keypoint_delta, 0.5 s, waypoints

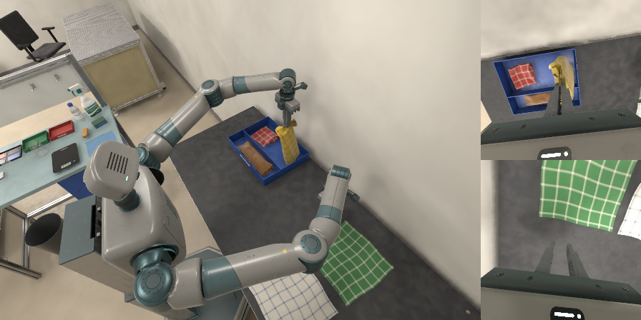R 251 1056 533, -5 100 -4, -82 -7 -57, 30. L 117 873 926, 0 100 0, 51 0 -86, 3. Base. Camera 1150, -10 77 63, 99 13 0

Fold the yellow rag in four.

R500500500 L487534523498500504503500496 B500500500
